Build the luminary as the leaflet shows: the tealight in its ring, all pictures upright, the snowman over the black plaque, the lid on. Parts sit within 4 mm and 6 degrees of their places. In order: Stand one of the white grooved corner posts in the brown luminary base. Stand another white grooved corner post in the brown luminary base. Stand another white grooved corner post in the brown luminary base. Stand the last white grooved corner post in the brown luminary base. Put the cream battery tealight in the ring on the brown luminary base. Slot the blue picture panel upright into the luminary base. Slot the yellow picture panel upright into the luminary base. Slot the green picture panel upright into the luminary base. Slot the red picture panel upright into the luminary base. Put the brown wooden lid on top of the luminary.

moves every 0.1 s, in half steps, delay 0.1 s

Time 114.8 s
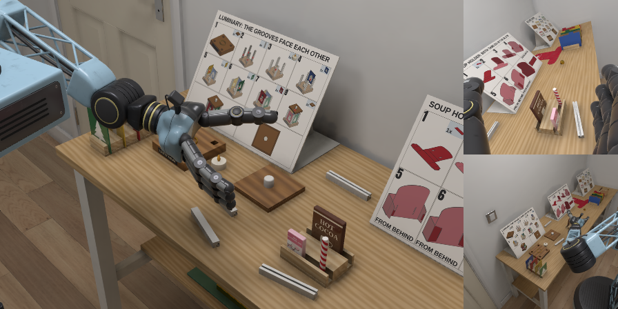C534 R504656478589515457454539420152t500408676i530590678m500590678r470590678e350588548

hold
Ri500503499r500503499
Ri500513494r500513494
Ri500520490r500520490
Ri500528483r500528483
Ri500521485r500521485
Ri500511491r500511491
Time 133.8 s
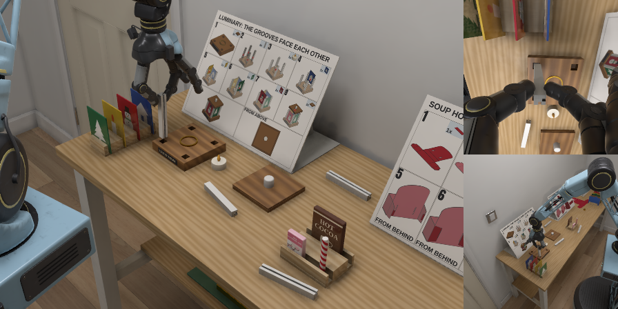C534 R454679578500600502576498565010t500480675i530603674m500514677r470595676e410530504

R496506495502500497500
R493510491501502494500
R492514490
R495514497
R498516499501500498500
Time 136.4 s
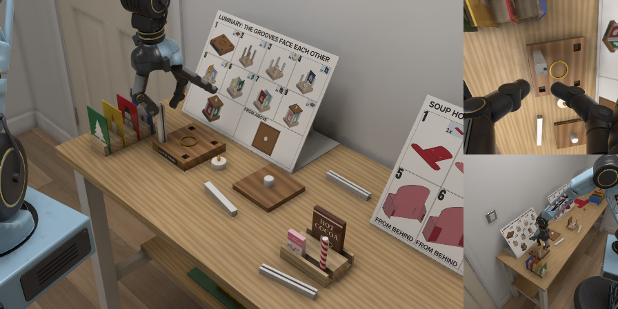C534 R459681565507599509591490540028t500473676i530617664m500524678r470620661e409525497

R556516394516570500500i500507494r500505496
R557516392515570502500
R557516392513570505500i500505496
R557516392510570506500i500504496
R557514392509570508500i500502498
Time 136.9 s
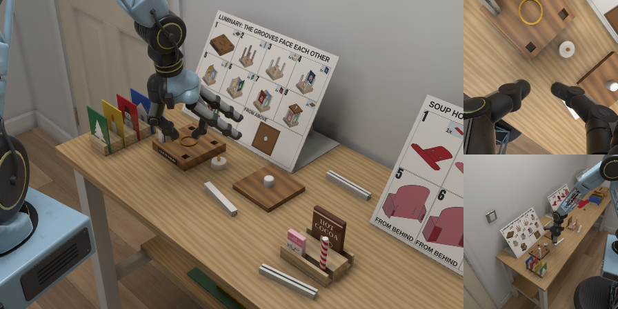C534 R474685538512598516597492478027t500474676i530624658m500524678r470623659e415521486

R556516394507570509500
R558516395504570509500
R560516396501570510500e523508504
R558516395500570512500
R558516395500570512500
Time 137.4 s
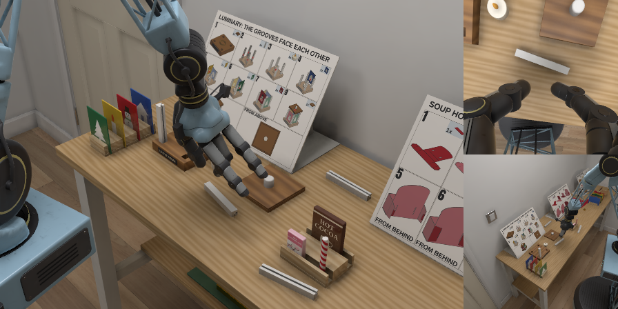C534 R488689511512599512567501425027t500474676i530625657m500524678r470623658e424521483

R558516395498570511500
R558516395498570511500
R557516397498570511500
R560516396498570511500
R558516395497570512500
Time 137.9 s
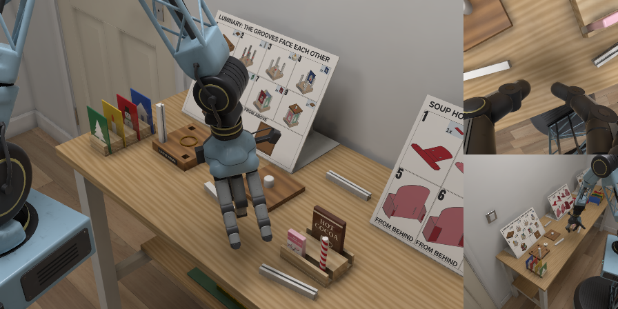C534 R502693484507600506510506401027t500474676i530625657m500524678r470623658e435526487

R557518397497568512500
R552524408497562510500
R544532422496552507500
R526542453497530505500
R511542481497512501500
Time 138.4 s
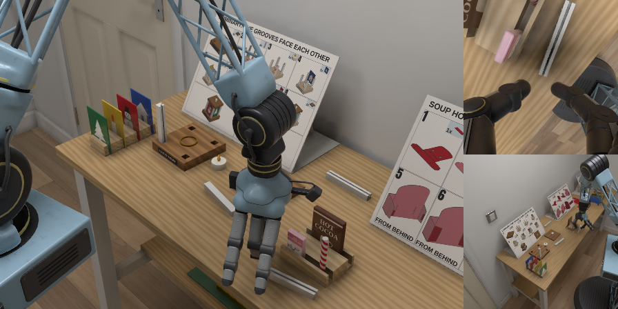C534 R514700464501600503462503407027t500474676i530625657m500524678r470623658e452537493

R501528498
R497510501
hold
hold
hold
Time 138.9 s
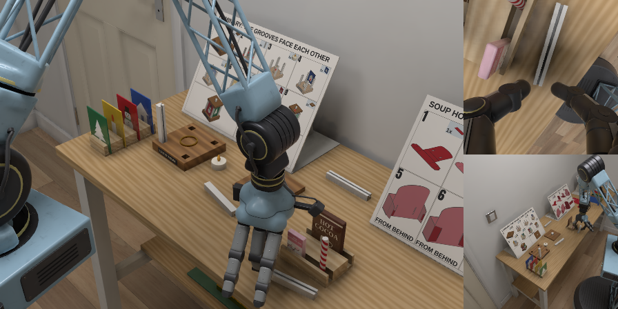C534 R514703463501600502461502408027t500474676i530625657m500524678r470623658e455539494

R500516500
R501532498
R503542499
R503536499
R500528500
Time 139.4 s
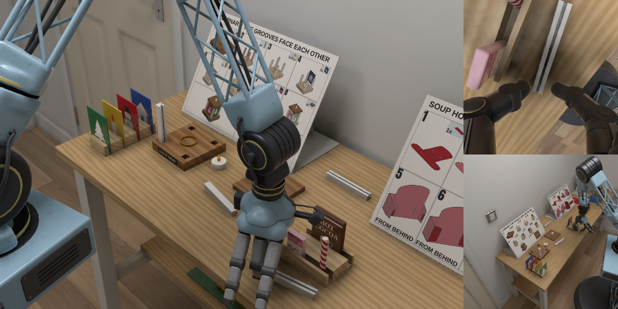C534 R514710463501600502462502408027t500474676i530625657m500524678r470623658e461543494

R500520500e517514503
R500510500
R499506502500498500500
Rt500504499i500498502m500495499r500500499
Rt500507498i500493506m500490497r500496503
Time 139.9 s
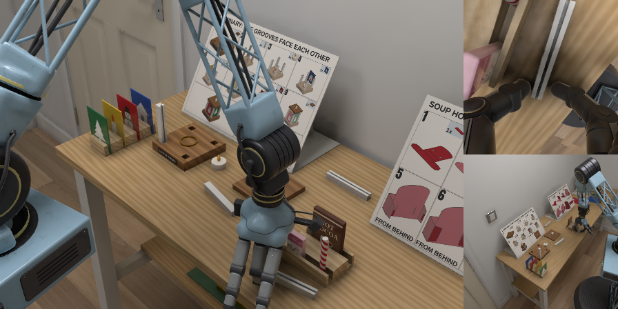C534 R514712463501600502462502407027t500474675i530624657m500524677r470623659e463544495

Rt500508498m500488497r500492506
R498504499t500506499i500492506m500494499r500493506
R499498497t500502500i500492506m500502501r500494504
Rt500500501i500492506m500504502r500501499
R498498499r500504497
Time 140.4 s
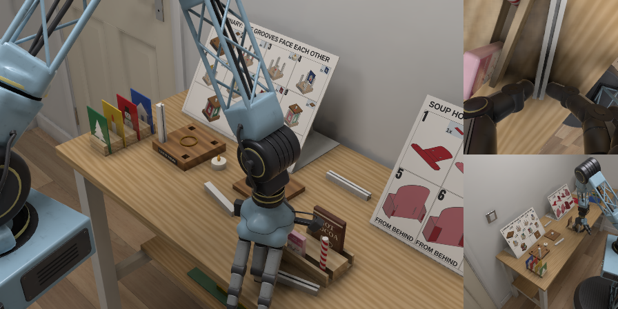C534 R514712463501600502462502407015t500479674i530614666m500517676r470610669e463544494

Ri500499500r500503498
Rt500501500i500502498r500502498
Rt500500501i500515488m500501501r500511490
Rt500503501m500498501
Rt500504501i500510492m500497501
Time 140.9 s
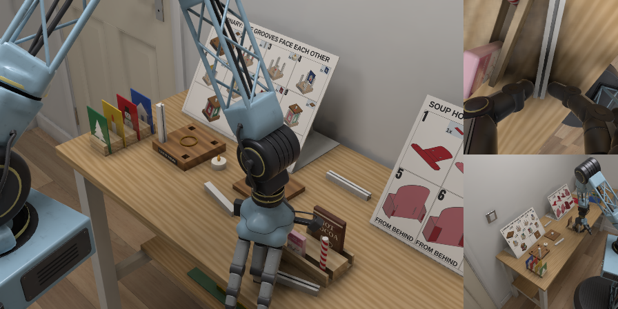C534 R514712463501600502462502407017t500479676i530621660m500519678r470621660e463544494

Rt500505500m500496500r500504497
Rt500502500m500495500
Rt500502499i500499501m500497499r500499502
Ri500495504r500495505
Ri500496504m500498499r500495504
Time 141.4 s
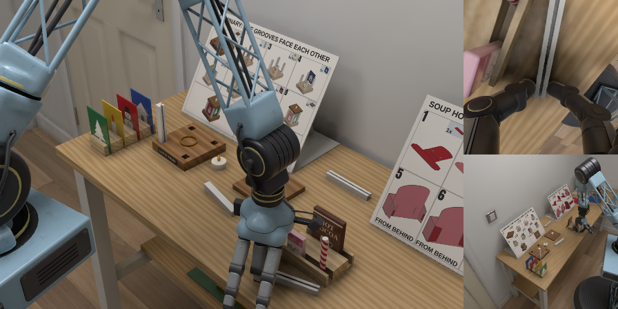C534 R514712463501600501462502407013t500481676i530623658m500518678r470624658e462544494

Rt500501500i500499500m500499500r500499500
Rt500499500i500503497m500500501r500505496
Ri500503497m500501500r500507494
Rt500498500
Ri500505496m500502500r500504496
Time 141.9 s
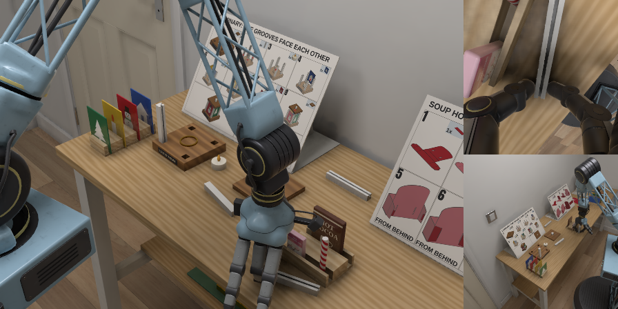C534 R514712463501600501462502407015t500480676i530621661m500518678r470624658e462544495

Rt500496500i500505496m500504500r500502498
Rt500495500m500505500
Rm500505501r500503497
Rm500504501
Rt500498500m500504501
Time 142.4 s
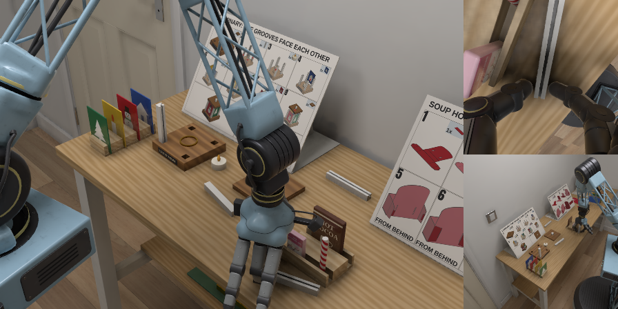C534 R514712463501600502462502407023t500475676i530623658m500521678r470624658e462544494

Rt500501500m500501501r500501499
Rt500504499i500500499m500496499r500500499
Rt500507498i500497502m500490497r500497503
Rt500509497i500493505m500487495r500494505
Rt500499500i500505496m500503501r500505496
Rt500499501m500503502r500505495
Ri500508493m500501501r500502498
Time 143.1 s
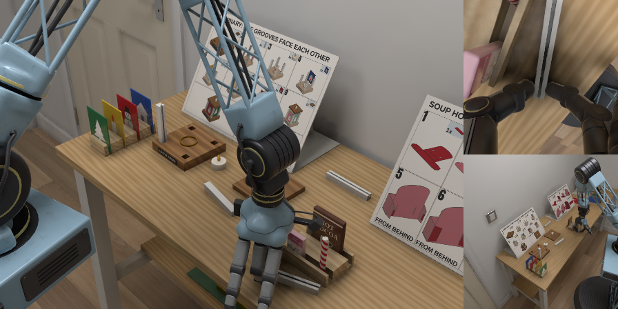C534 R514712463501600502462502407015t500479675i530617664m500518677r470621660e463544494

Ri500502498r500496503
Rt500501500i500499500m500498500r500494505
Ri500500499r500495504
Rt500502500r500496503
Ri500503497m500498500
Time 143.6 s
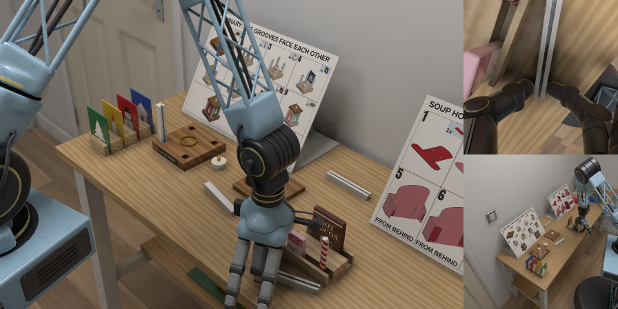C534 R514712463501600502462502407015t500479676i530615665m500517678r470617663e463544494

hold
hold
Rt500502499m500497499r500499501
hold
hold
R497476501
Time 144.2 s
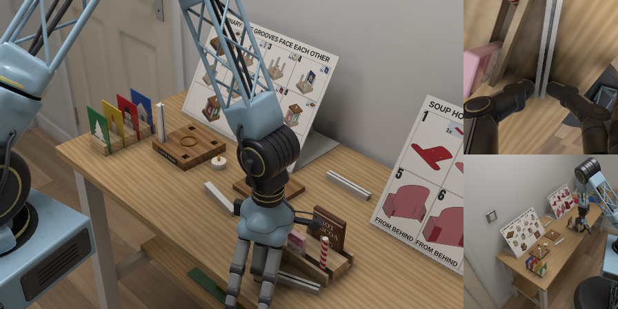C534 R514712463501600502462502407013t500480675i530613666m500517678r470615665e462544494

R493446503499500502500
R486412508
R479394508497500501500
R476386509
R475392511
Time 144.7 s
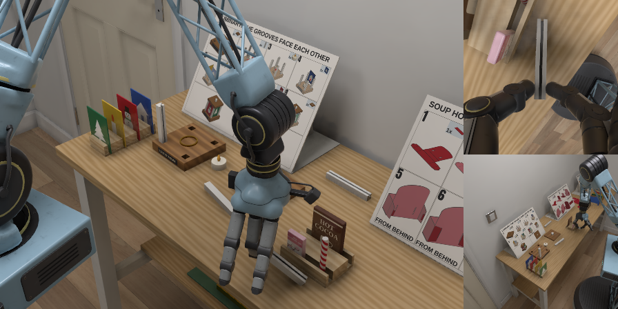C534 R510691464501600501462501407013t500480675i530613666m500517678r470615665e443532493

R480414509
R485438505
R492466502
hold
hold
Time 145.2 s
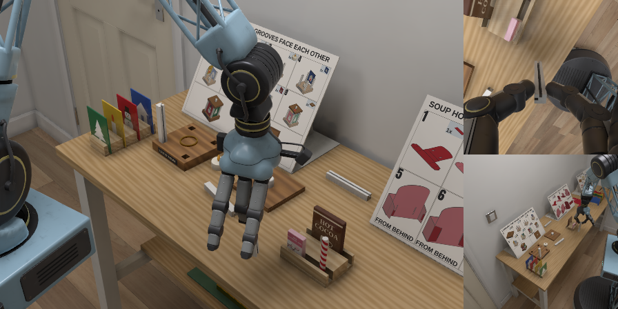C534 R507677466501600500462501407013t500480675i530613666m500517678r470615665e429525488

R502500501499500502500
R500500500
R500500500
R499498506500494500500t500504499m500494498
R494492518500482500500t500508498i500504497m500488496r500496502
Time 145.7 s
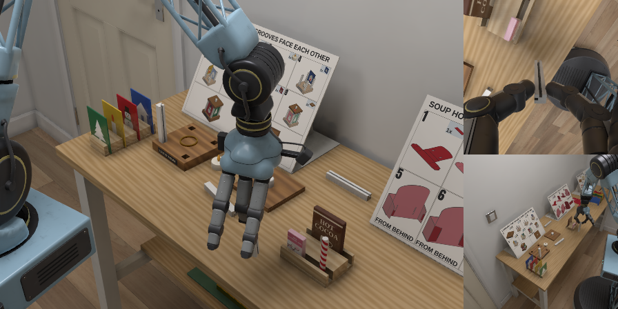C534 R507678466500600500462500407013t500480675i530613666m500517678r470615665e430525489

R487486537501464498500t500511496i500501500m500483493r500493505
R484482554503446499500i500498501r500492505e469482477
R480478565503434499500t500511496i500496503r500492505e467480473
R478478573500428500500i500493504r500492505e467480469
R477476575501428498500i500493504r500492505e470478464
